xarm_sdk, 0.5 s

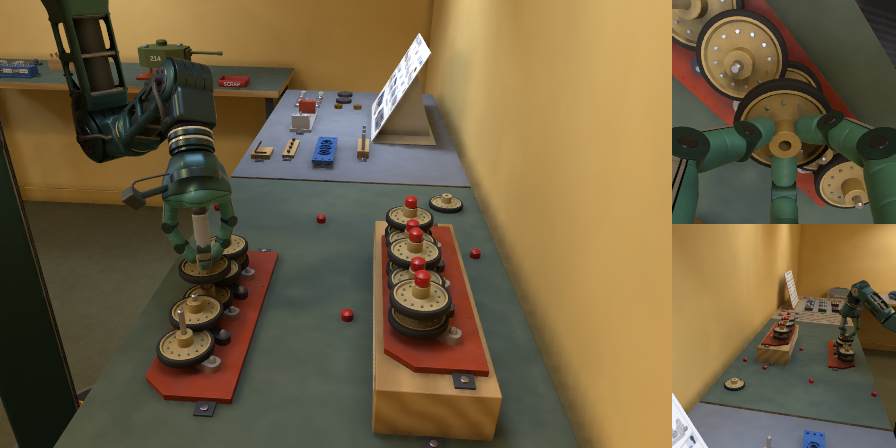R 151 -324 106, 0 0 -100, 26 97 0, 16, tips 0 -15 152, 15 9 152, -14 8 152. Base. Camera -33 -985 500, 47 76 -46, 86 -52 2
arm.set_servo_cartesian([150.9, -324.3, 105.5, 179.9, 0.0, 165.1])
arm.set_gripper_position(90)
arm.move_thumb(0.0, -15.2, 151.8)
arm.move_index(14.8, 8.5, 152.1)
arm.move_middle(-14.0, 8.1, 152.4)
base.move(0.0, 0.0, 0.0)

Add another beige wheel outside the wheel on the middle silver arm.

arm.set_servo_cartesian([150.7, -324.3, 97.0, 179.9, 0.0, 165.1])
arm.set_gripper_position(5)
arm.move_thumb(0.0, -3.5, 145.8)
arm.move_index(-0.5, 0.1, 143.7)
arm.move_middle(2.9, -0.9, 143.3)
